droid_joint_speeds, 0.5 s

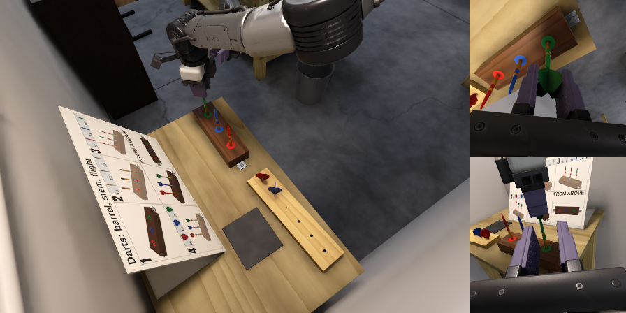R joints 29 38 -85 109 -82 -49 -63, 425 -45 157, 83 54 15, 55 -84 0, 24. L joints 84 19 -111 89 84 -67 29, 523 51 156, 0 0 -100, -68 -73 -1, 25. Torso joints 611. Camera 687 592 702, -21 -47 -86, -86 50 -6

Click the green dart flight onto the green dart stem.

[0.00, 0.00, 0.00, 0.00, 0.00, 0.00, 0.00, 0.74, 0.04, 0.00, -0.02, 0.01, 0.03, 0.01, 0.01, 0.77, -0.001]
